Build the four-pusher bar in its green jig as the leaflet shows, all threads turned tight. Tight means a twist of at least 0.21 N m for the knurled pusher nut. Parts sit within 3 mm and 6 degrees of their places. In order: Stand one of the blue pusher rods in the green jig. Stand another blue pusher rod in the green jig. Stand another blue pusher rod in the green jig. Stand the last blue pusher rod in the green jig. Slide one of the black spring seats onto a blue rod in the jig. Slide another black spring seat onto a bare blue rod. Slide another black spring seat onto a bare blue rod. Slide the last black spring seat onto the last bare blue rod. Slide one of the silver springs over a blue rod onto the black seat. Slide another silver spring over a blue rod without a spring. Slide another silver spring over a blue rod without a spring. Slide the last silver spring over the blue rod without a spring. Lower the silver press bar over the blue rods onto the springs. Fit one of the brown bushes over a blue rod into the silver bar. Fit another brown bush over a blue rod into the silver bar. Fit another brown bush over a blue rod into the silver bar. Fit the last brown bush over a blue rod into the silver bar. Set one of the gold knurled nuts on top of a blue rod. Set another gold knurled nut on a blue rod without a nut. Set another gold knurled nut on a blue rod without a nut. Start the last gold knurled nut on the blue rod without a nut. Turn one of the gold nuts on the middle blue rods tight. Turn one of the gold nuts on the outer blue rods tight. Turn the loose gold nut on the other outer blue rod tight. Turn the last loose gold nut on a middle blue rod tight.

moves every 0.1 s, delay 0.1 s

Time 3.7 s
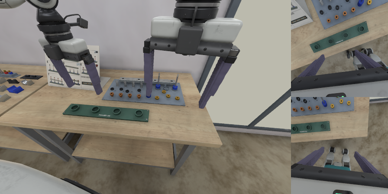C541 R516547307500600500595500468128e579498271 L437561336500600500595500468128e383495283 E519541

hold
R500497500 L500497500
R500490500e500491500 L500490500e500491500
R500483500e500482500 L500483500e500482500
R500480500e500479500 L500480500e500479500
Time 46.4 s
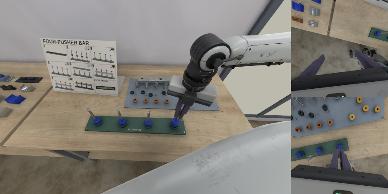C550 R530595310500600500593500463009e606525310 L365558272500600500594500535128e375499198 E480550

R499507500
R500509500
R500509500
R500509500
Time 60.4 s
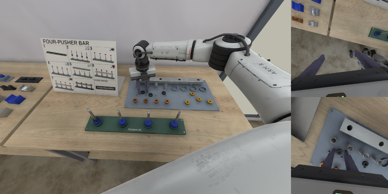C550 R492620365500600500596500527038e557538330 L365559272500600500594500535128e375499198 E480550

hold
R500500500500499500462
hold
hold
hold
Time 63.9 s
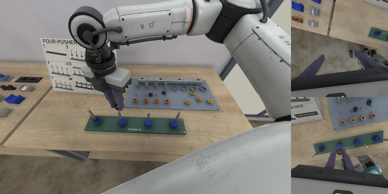C550 R469585312500600500593500463025e543515326 L365558272500600500594500535128e375499198 E480550

R500507499500500500500
R500509500
R499511500
R499513500
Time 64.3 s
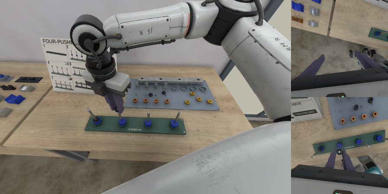C550 R469589312500600500593500463025e542517327 L365558272500600500594500535128e375499198 E480550

R500518500
R501524500
R500528500
R500531500
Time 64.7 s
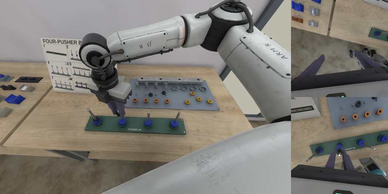C550 R469599312500600500593500463025e541522327 L365558272500600500594500535128e375499198 E480550

R500530500
R500526500
R500518501
R500510501
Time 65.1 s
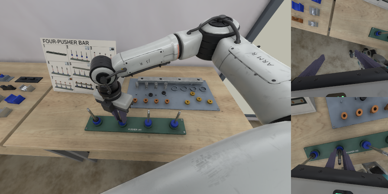C550 R469610312500600500593500463025e541528328 L365558272500600500594500535128e375499198 E480550

R500505500
hold
hold
R500500500
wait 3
R500500500500500500514
hold
hold
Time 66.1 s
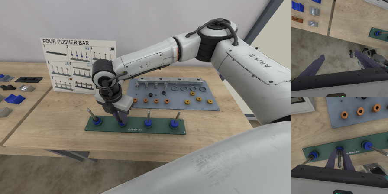C550 R469611312500600500593500463025e541529328 L365558272500600500594500535128e375499198 E480550

hold
hold
hold
R500494501
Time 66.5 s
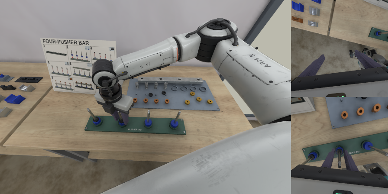C550 R469611312500600500593500463039e541529328 L365558272500600500594500535128e375499198 E480550

R502480503500501500500
R506468508500503500500
R513467517500506500500
R521474527500509500500
